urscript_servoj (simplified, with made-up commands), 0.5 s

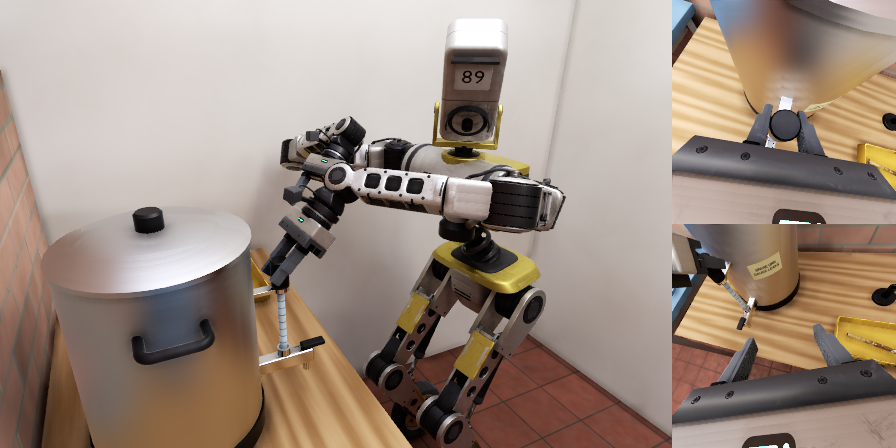R joints 87 47 -57 138 -115 97 67, 411 -125 305, 72 19 -67, 25 -97 0, 79. L joints 111 26 -102 92 -112 66 68, 599 71 276, 71 -7 -71, -10 -100 0, 33. Torso joints 299. Base. Camera 933 767 702, -51 -76 -40, -83 56 0
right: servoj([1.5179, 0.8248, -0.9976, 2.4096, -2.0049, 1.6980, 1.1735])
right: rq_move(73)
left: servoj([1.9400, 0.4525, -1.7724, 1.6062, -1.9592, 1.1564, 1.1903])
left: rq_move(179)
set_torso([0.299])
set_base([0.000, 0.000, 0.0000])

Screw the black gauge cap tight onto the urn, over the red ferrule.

right: servoj([1.5200, 0.8237, -0.9969, 2.4083, -2.0031, 1.7004, 1.1735])
left: servoj([1.7847, 0.6127, -1.5948, 1.4521, -1.3677, 0.9051, -0.0568])
left: rq_move(205)
set_base([0.000, 0.000, 0.0001])
